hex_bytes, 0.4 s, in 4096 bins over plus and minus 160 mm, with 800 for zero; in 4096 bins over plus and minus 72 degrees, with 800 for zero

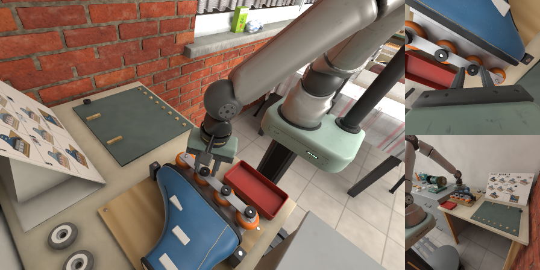R 69 429 319, 0 100 0, -98 0 19, 35. Base. Camera 526, 10 69 72, 99 -14 0

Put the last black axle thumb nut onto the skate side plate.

7FA81A798800800800AE0800800800
